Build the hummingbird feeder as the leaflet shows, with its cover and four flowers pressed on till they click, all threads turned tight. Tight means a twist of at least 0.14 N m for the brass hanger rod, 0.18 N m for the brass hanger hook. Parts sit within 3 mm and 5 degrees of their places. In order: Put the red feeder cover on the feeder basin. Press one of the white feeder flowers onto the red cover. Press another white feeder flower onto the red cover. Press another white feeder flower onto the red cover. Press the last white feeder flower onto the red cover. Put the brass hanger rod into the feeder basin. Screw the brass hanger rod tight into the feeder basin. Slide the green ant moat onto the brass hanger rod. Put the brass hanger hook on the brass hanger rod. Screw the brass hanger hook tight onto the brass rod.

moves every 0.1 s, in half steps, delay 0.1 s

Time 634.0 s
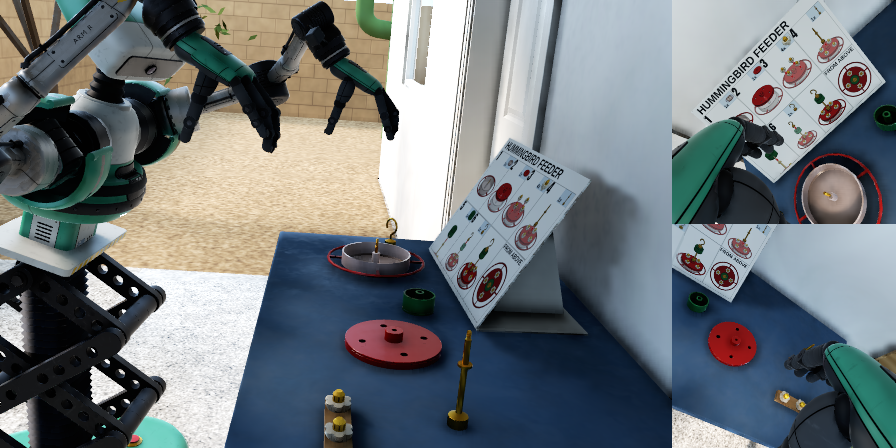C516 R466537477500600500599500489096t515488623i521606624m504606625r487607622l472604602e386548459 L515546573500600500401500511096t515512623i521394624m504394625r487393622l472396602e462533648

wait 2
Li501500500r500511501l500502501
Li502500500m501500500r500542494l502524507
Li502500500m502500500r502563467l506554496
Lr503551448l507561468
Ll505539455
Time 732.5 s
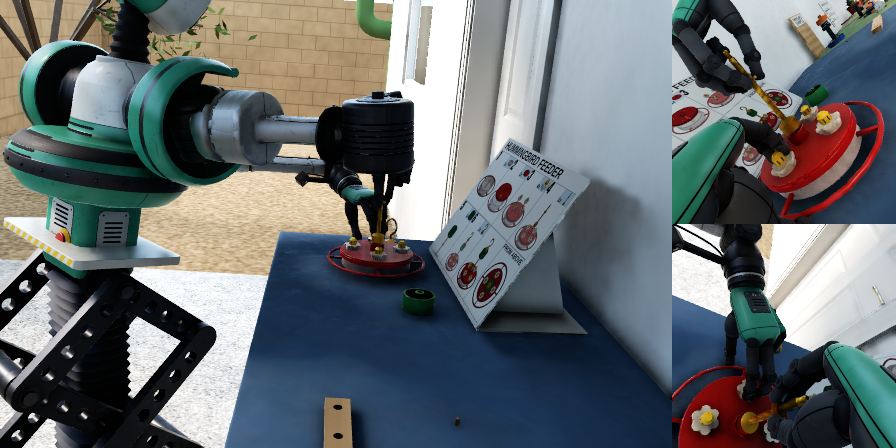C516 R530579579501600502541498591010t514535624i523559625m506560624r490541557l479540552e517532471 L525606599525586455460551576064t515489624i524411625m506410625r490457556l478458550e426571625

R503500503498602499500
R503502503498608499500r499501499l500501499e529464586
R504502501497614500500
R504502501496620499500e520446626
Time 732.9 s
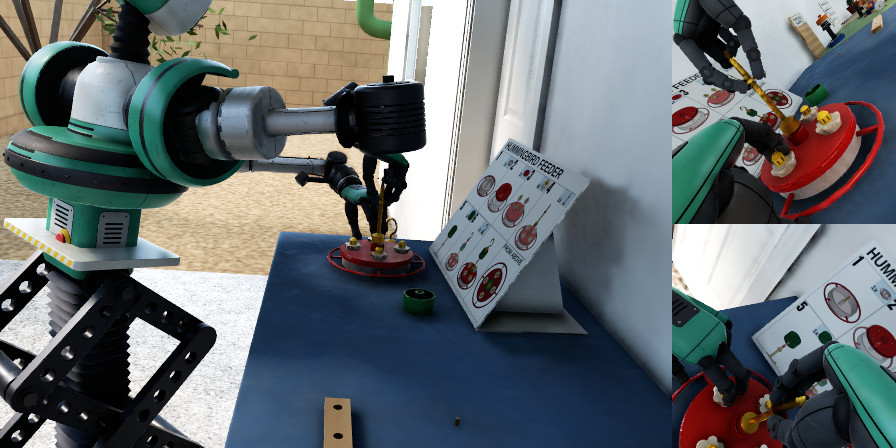C516 R530579580502600502592497538010t514535624i523559625m506560624r490542556l478542551e521527482 L525607599525586455460551576064t515489624i524411625m506410625r490457556l478458550e425571625

R504502501496620499500 Li497510500m502509500
R504502498496620499500e496458624
R503502497494620500500e481446613 Li498509500
R503502497494620500500e473450601
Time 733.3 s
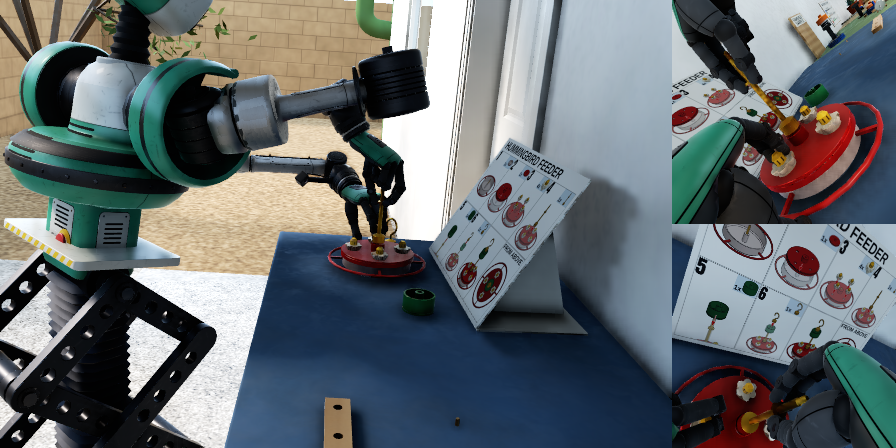C516 R530579580503600501588498453010t514534624i523559625m506559624r490542556l478542551e524518507 L525607599525586455460551576064t516489624i524411625m506410625r490457556l478458550e425571625

R503502497496620502500e470460586
R503500497496608502500e477480562
R501500496496580502500e483488544
R500502497497556503500e471466539 Li497510501
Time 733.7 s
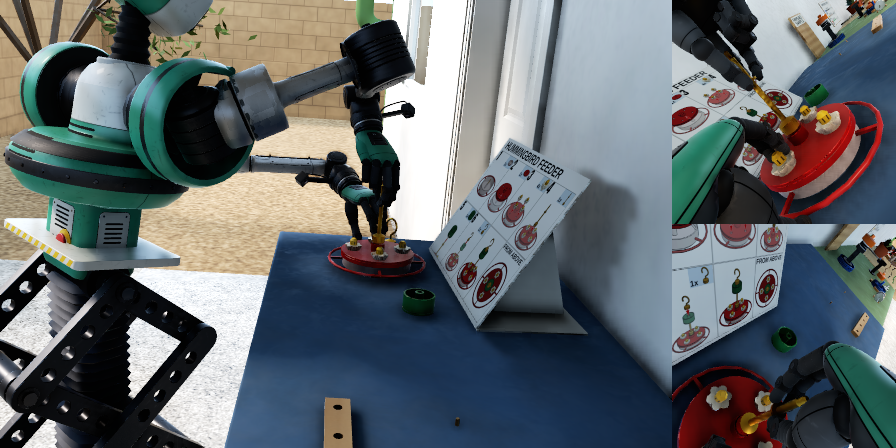C516 R530579580502600498527498404010t514534624i523558624m506559624r490542556l478542551e518510525 L525607599525586455460551576064t516489624i524410625m506410625r490457556l478458550e425572625

R500502497499534502500e468456528 Li497509501
Li497510500
hold
hold
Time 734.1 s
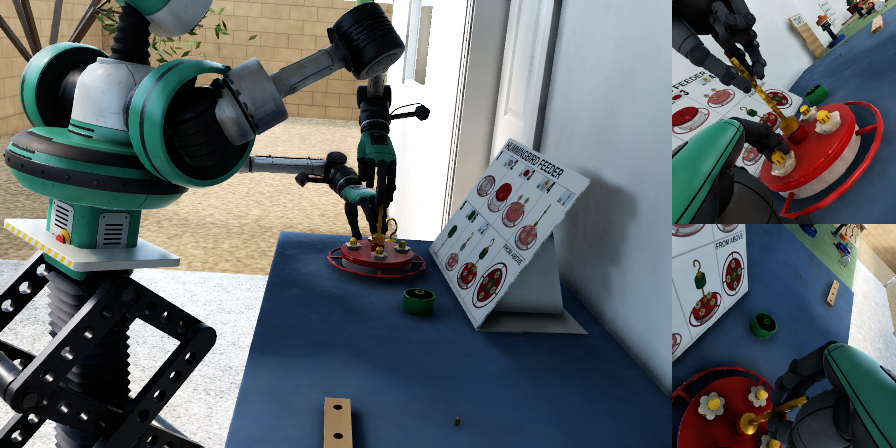C516 R530579580502600498508498400010t514534624i523558624m506559624r490542556l478542551e514504530 L525607599525586455460551576064t516488624i524410625m506410625r490457556l478458550e425572625

hold
R500500500500500500500
hold
Lt500492499
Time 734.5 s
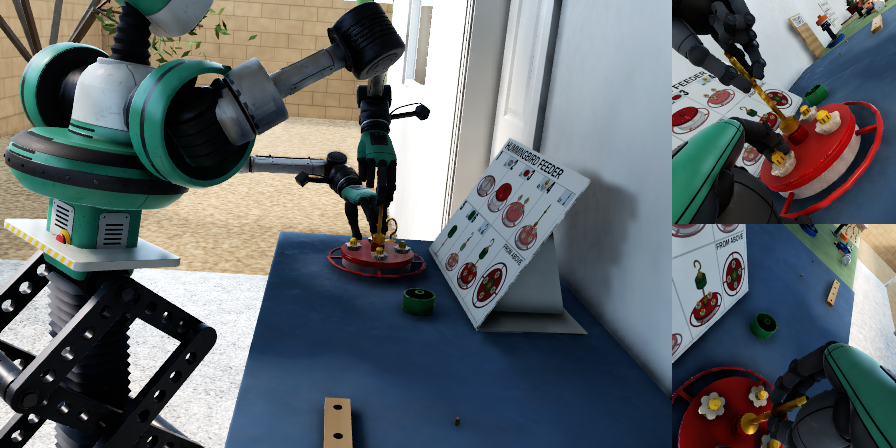C516 R530579580502600498508498400010t514534624i523558624m506559624r490542556l478542551e514504530 L525607599525586455460551576064t516489624i524410625m506410625r490457556l478458550e425572625

hold
R502500501500500500500
Lt499492500
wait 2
R500502497497496503500t503515495i499494498m500495498r500501500
R501502496497488503500t501506498i500498499m500498499
R501502496499464504500t499500500i500501500m500501500r500499500
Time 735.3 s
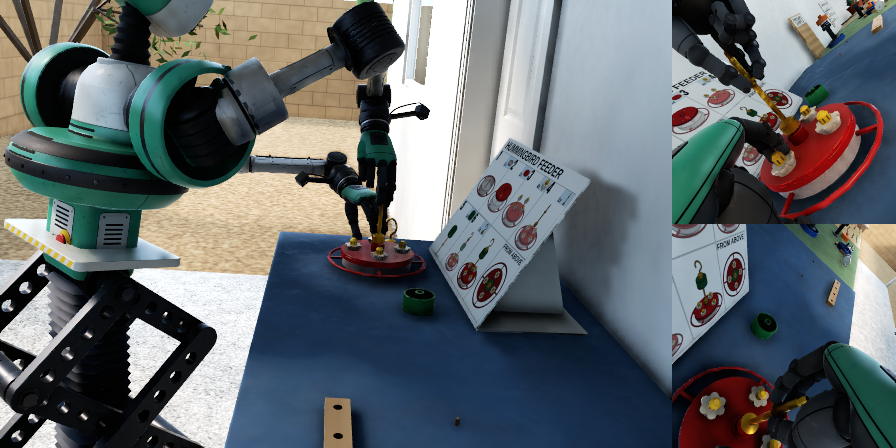C516 R530579580502600498509498400010t514534624i523558624m506559624r490542556l478542551e513504530 L525607599525586455460551576064t515489624i524410625m506410625r490457556l478458550e425572625

R500502497500436503500t500499500r500499500
R501502498500408500500t500499500i500502500m500502500e498476463
R501502498500390500500t500499499i500503500m500503500
R498500499499382502500e524510415
